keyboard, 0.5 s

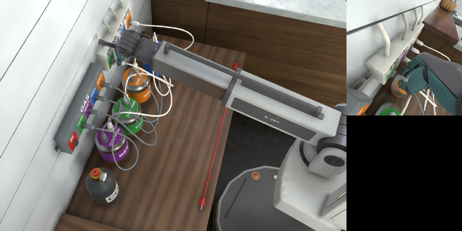R -201 1082 853, -32 94 -11, 15 16 97, 10, tips 15 35 122, 23 60 122, 6 60 122, -8 29 64, -17 31 56. Base. Camera 2155, 0 87 49, 100 0 0

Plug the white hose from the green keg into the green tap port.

> a5 w1 x10
